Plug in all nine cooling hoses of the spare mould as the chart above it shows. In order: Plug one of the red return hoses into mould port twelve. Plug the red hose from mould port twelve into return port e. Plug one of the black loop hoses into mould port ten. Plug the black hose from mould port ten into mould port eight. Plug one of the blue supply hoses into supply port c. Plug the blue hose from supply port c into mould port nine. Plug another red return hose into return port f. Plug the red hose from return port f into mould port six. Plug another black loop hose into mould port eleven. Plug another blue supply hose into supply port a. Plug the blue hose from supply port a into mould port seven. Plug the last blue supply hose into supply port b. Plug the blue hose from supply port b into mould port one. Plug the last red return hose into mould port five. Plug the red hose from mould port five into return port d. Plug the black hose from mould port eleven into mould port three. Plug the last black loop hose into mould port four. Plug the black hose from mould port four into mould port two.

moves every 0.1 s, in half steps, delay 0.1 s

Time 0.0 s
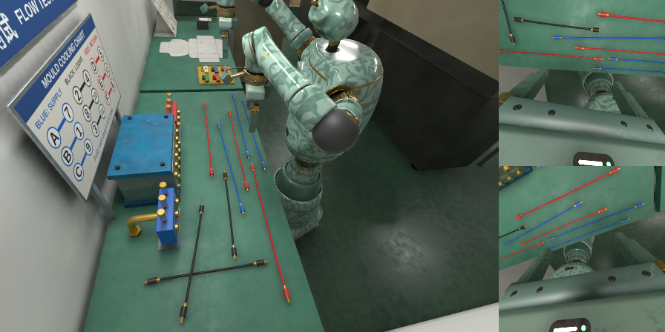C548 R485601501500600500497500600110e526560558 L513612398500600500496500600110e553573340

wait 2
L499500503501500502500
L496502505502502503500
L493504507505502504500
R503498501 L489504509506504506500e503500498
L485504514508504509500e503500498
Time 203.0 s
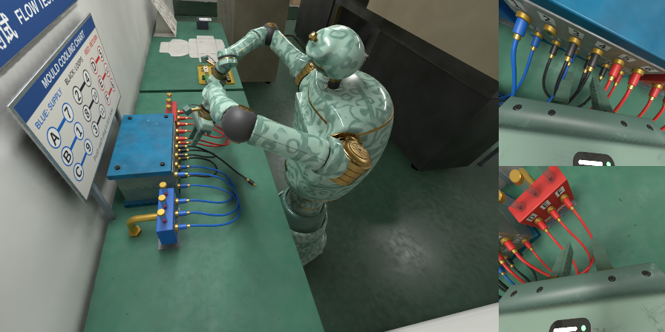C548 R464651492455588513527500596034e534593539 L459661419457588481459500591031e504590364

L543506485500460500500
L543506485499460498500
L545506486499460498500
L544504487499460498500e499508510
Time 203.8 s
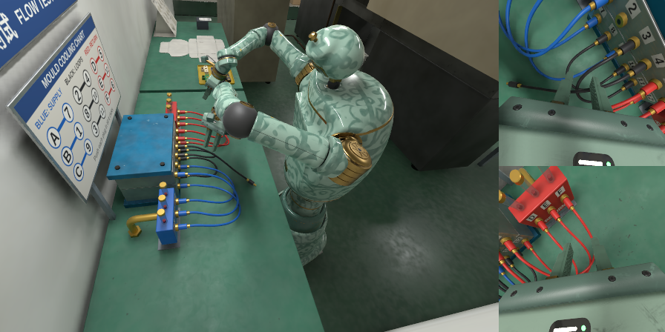C548 R464651492455588513527500596034e534593539 L476663413475589461415499553031e504591368

L544504487500460500500
L545504486500460500500
L543506485499460498500
L544506487499460498500
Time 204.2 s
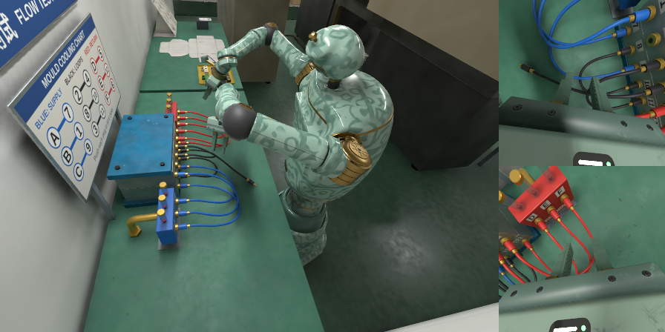C548 R464651492455588513527500596034e534593540 L485664410488589455403499525031e504592368

L544504487499460498500
L544504487500460500500
L543506485500460500500e492526479
L543506485499460498500e491532475
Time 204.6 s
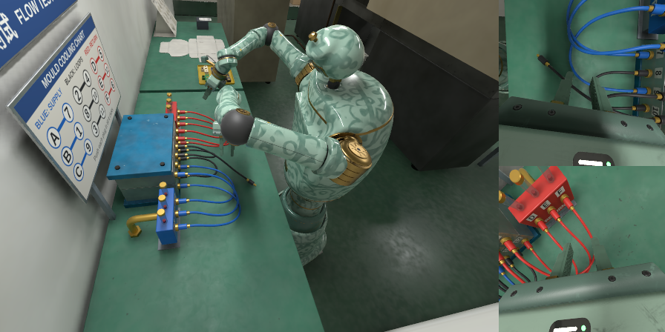C548 R464651492455588513527500596034e534593540 L494666408502589453400500496031e503595365

L544506487499460498500e493530474
L542508488500460500500
L539510487500460500500
L539514487499460498503
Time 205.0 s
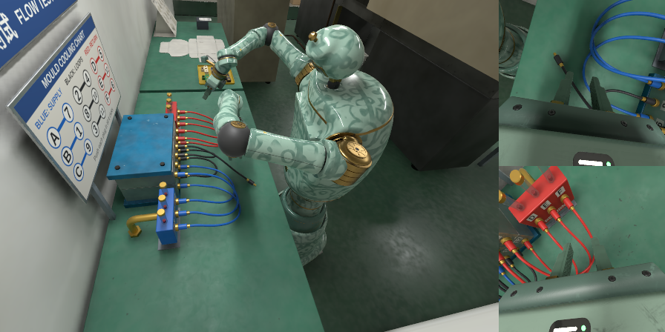C548 R464651492455588513527500596034e534593540 L503667405515588456406500467031e501601359

L536518490499460498500
L534520491500460500500
L531524490500458500500
L530528491500460500500
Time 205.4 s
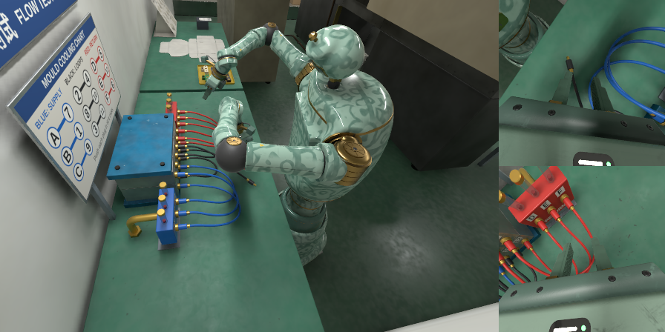C548 R464651492455588513527500596034e534593540 L511671403528588462419500441034e501610353

L528532492500460500500
L526534493502460499500
L525534491502460499500
L524534492499460498500
